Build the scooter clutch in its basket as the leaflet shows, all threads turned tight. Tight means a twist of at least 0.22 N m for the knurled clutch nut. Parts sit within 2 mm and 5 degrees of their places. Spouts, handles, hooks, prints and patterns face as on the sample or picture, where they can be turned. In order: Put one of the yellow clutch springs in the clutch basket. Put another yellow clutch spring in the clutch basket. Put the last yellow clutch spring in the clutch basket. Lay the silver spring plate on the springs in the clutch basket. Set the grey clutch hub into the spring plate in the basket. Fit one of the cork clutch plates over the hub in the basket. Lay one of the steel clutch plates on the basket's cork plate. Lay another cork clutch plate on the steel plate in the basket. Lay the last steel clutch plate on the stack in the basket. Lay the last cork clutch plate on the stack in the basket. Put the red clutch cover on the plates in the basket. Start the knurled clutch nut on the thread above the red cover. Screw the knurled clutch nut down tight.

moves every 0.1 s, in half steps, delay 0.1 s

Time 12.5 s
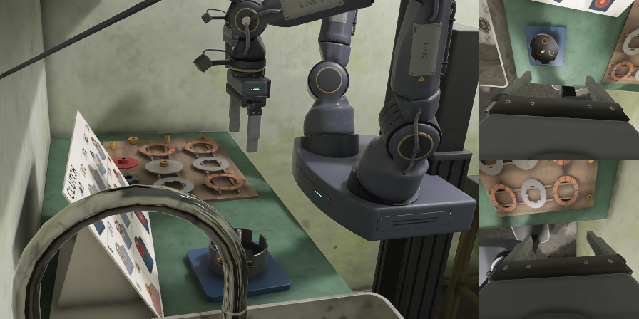C522 R499588643501600500472500596109e574503635 L507588495500600500471500596110e579504485

R457552556500500500460 L572496440500476500500
R453560561501500502460 L579496435500472500500
R453562564501500502460 L582496435500472500500
R455564560501500502470 L580494437500472500500
R455570557 L583494434500472500500
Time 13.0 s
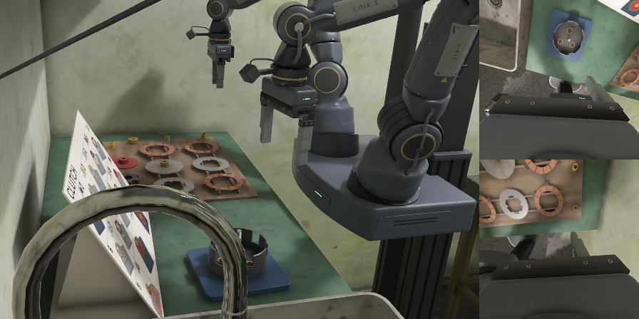C522 R487603659501600500472500596039e553504638 L526588479500600500450500586110e598503484

R462574550 L582496440499472498500
R468582541 L585498443499472498500
R476592532 L587496443500472500500
R484594522 L590496447500472500500
R493582510 L592498453499472498500
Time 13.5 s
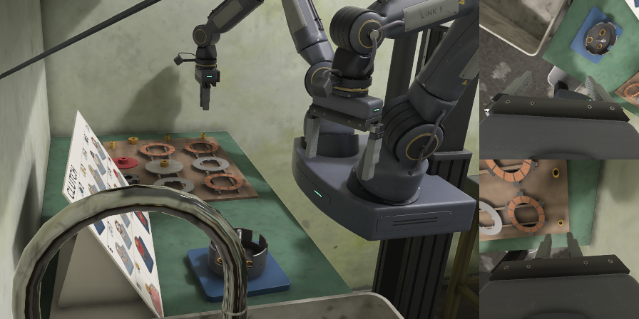C522 R478626670501600500472500596030e530513643 L549587462499600501428499570110e617505490

R500564503 L594498459499472498500
R502538499 L594498463500474500500
R502518499 L590498471500476500500
L575498480499482498500
R502500499 L553500488499490498500
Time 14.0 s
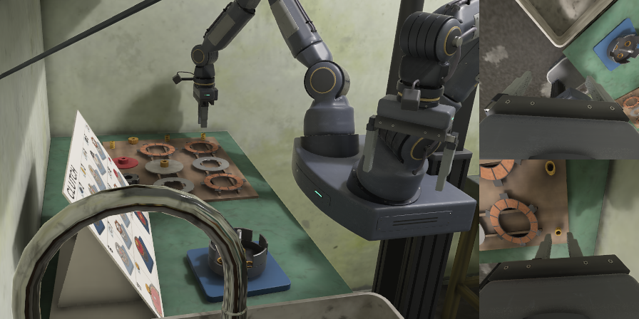C522 R477639671500600500472500596030e521520647 L574586453499600500413499550110e632509501

L525500494
hold
hold
L502500499
hold
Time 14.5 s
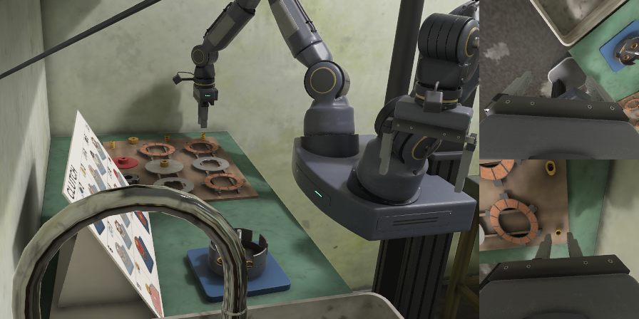C522 R477639671500600500472500596030e521520647 L579586452500600500412500548110e634510504

hold
R503498500
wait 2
R502498499
hold
R502508499
R504522499
R506534498
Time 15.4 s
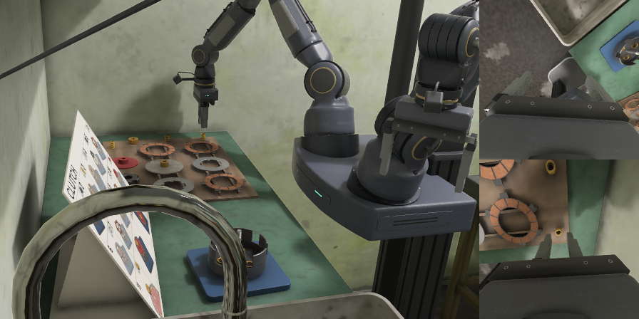C522 R477640671500600500472500596030e521520647 L579586452500600500412500548110e634510504

R503536498
R502532499498500501500
R500520500
R500510500
hold
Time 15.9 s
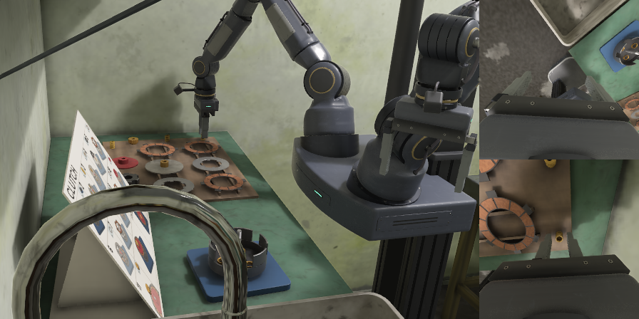C522 R478648671500600499472501596030e517525649 L579586452500600500412500548110e634510504

hold
R503498500501500502470
hold
hold
hold
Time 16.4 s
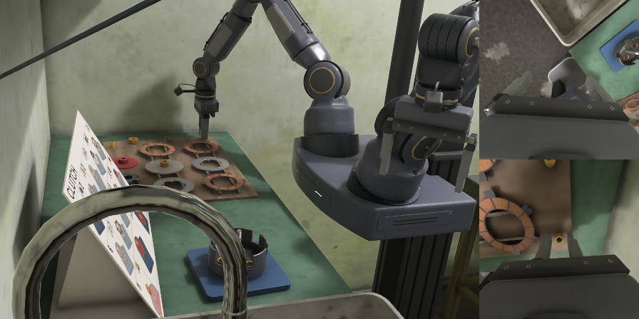C522 R478649671499600500472500596030e517525649 L579586452500600500412500548110e634510504

hold
hold
hold
hold
R500480500
R500458497
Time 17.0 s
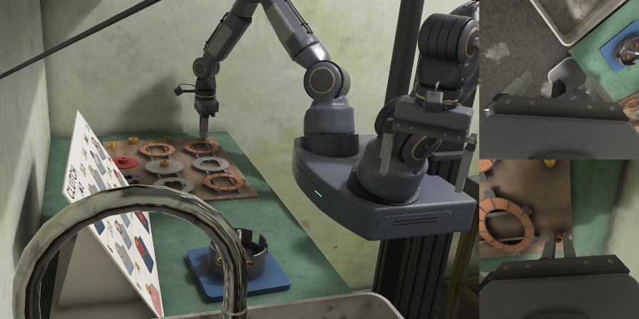C522 R478649671499600500472500596014e517525649 L579586452500600500412500548110e634510504

R501430492
R504412482
R509420451
R511438423
R510460406
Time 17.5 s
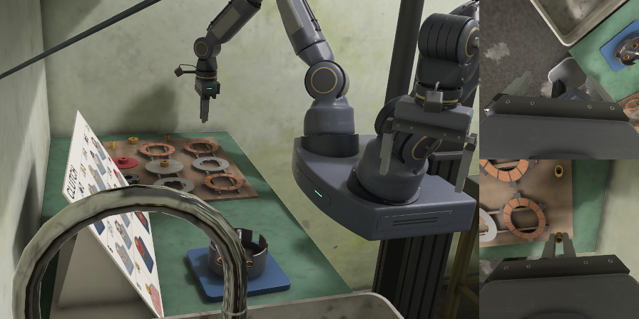C522 R478631665499600500472500596014e527514643 L579586452500600500412500548110e634510504

R512474395499500498500
R512486395
R513492396
R514494393
R512494395
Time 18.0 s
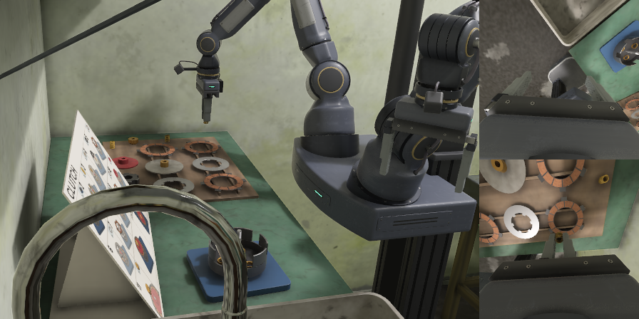C522 R482624637500600500472500596014e535508636 L579586452500600500412500548110e634510504

R512494392
R512494392
R512494392
R514494393
R512494397
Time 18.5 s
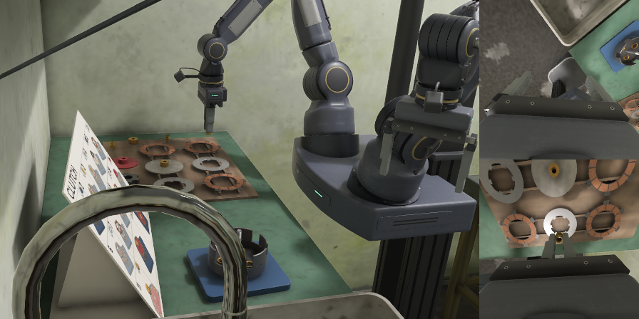C522 R485623607500600500472499596014e534506628 L579586452500600500412500548110e634510504

R514494393
R513494396
R512494392
R512494395
R512492395
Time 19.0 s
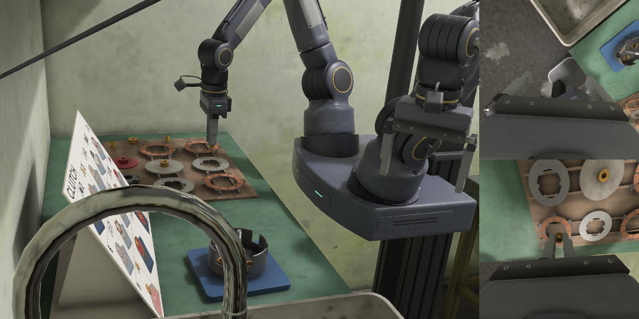C522 R488621578500600501472499596014e528507616 L579586452500600500412500548110e634510504

R512492397
R514494393
R513494396
R512494397
R512494397
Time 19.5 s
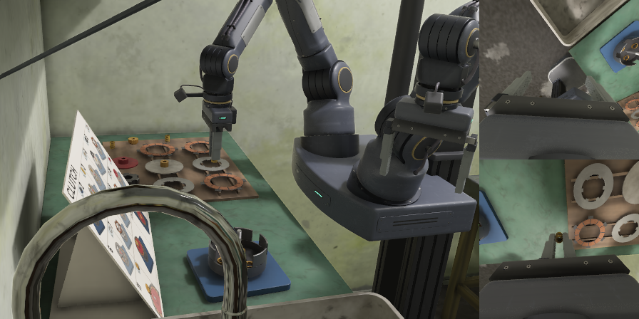C522 R491620549500600501472499596014e523509598 L579586451500600500412500548110e634510504

R514494393
R513492396
R513492396
R513494396
R512494397
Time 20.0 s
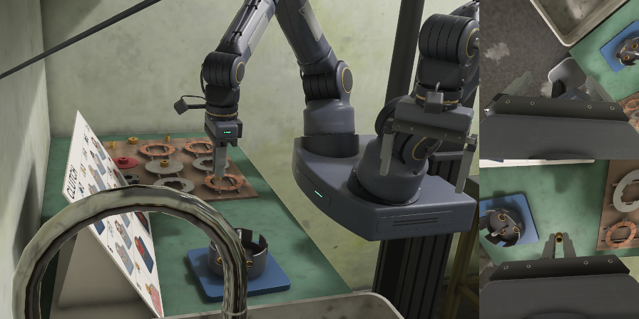C522 R495618519500600501472499596014e522516578 L579586451500600500412500548110e634510504

R513494396
R513494396
R512498397
R511504400497500500500 L501498504
R509520424
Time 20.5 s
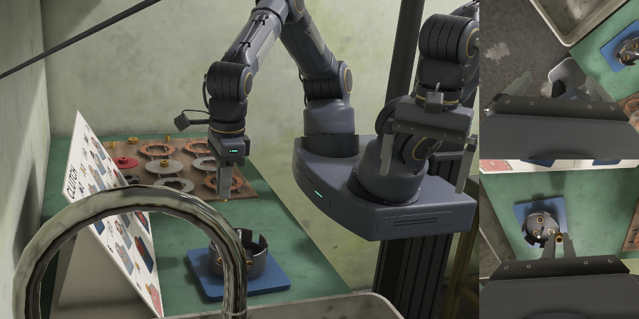C522 R498617490500600501472499596014e524529558 L579586451500600500412500548110e634510504

R507534448
R502528476
R501516494
hold
hold
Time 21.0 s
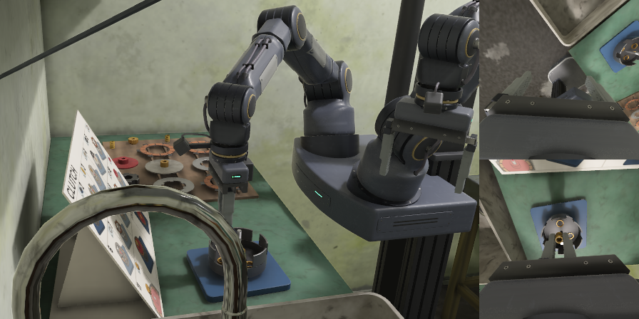C522 R499624477500600500472500596014e525541547 L579586451500600500412500548110e635510504

hold
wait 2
R501498504
hold
R501498504
hold
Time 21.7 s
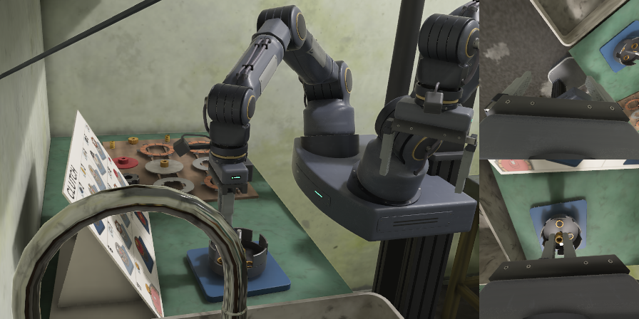C522 R499624477500600500472500596014e525540548 L579586451500600500412500548110e635510504

hold
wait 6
R502520503
R502544503
R500558503
R500560503
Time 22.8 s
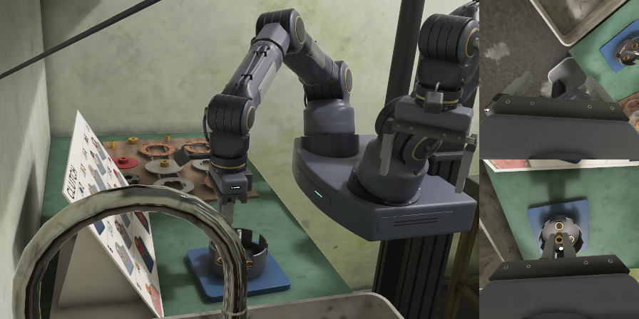C522 R499631477500600500472500596014e524542547 L579586451500600500412500548110e635510504

R502556503
R501546502
R501532502
R501518502
R501510502
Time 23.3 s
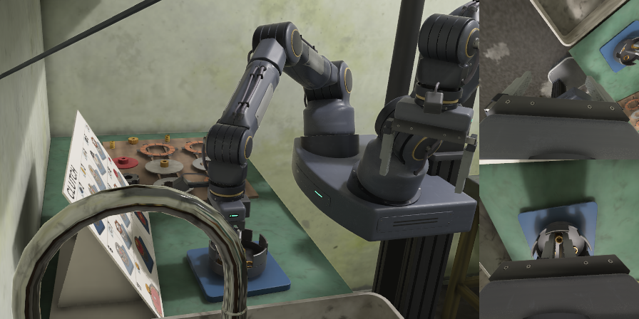C522 R499643477500600500472500596014e523549544 L579586451500600500412500548110e635510504

hold
hold
R501498504500500500510
R501498504500500500509
hold
hold
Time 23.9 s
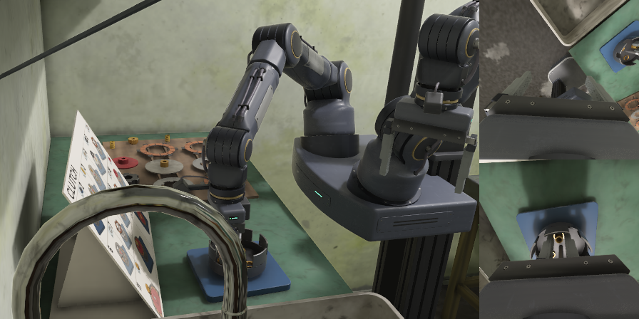C522 R499644478500600500472500596024e523549544 L579587451500600500412500548110e635510504

R501494502
R501476502
R501452502
R501424502
R500406507500500500507
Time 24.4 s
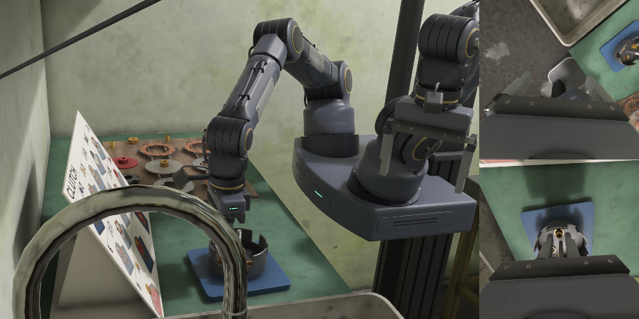C522 R499637478500600500472500596023e523547545 L579586451500600500412500548110e635510504

R493416538
R484444573e485434561
R474470596e477436574
R472488604
R474498606
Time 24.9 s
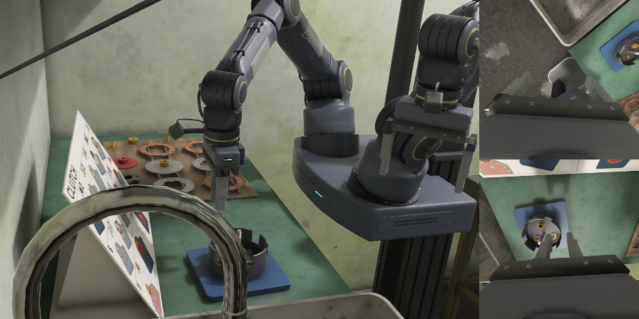C522 R495621494500600499472501596030e521530558 L579586452500600500412500548110e635510504

R474502606
R472502607
R472502604
R472502604
R474502606
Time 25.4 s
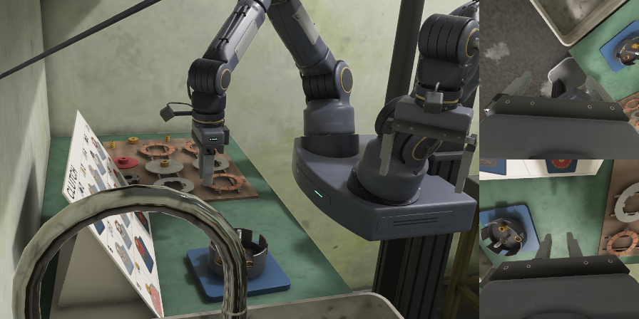C522 R487622523500600499472501596030e518519578 L579586451500600500412500548110e634510504

R474502606
R472502607
R472502607
R472502607
R474502606
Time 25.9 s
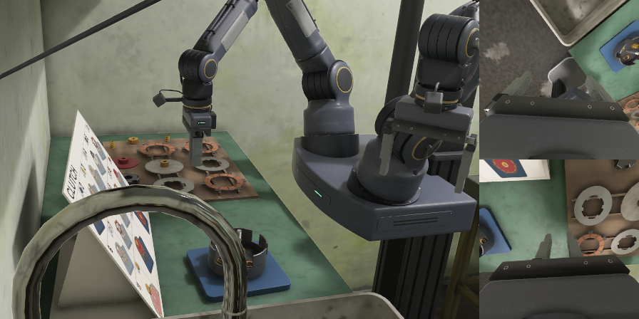C522 R479623551500600499472501596030e517514597 L579586452500600500412500548110e634510504

R471502606
R471502603
R474502606
R474502606
R474502606
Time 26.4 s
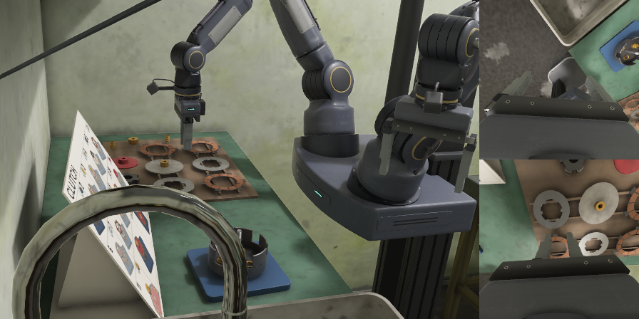C522 R471624580500600499472501596030e518512613 L579586452500600500412500548110e634510504

R472502607
R472502604
R472502604
R471502603
R474502606
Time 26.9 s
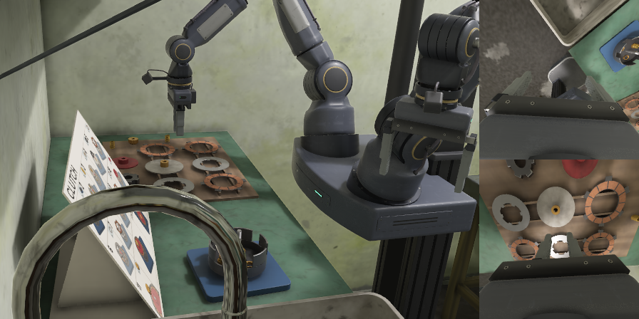C522 R463625609500600499472501596030e519513626 L579586452500600500412500548110e634510504

R476502602
R472502604
R471504606
R474506603
R472508604
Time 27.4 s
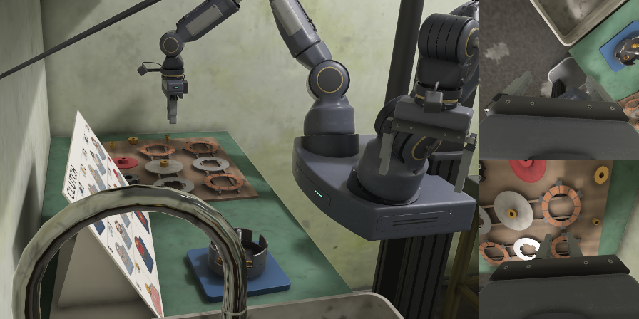C522 R455626638500600499472501596030e517518635 L579586452500600500412500548110e634510504

R474516601501500502500
R475526595
R483544565
R492556533
R498544511
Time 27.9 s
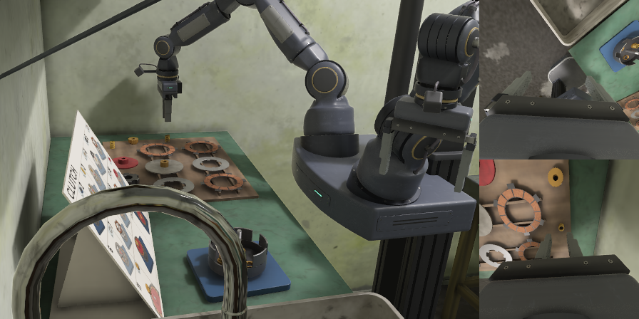C522 R449634661500600499472501596030e510528644 L579586452500600500412500548110e634510504

R501520502
R502506499
hold
hold
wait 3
R502498496
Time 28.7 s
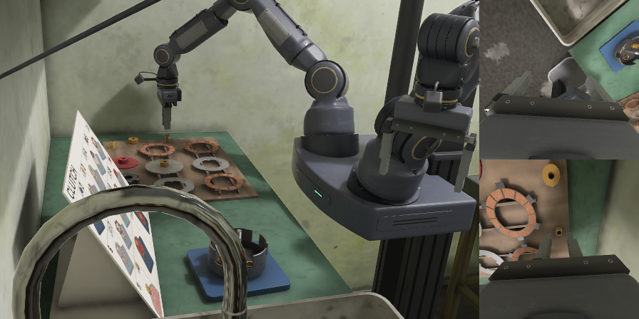C522 R448639662500600500472500596030e507531645 L579586452500600500412500548110e634510504

hold
hold
hold
R504514499
R507530500
R506536501
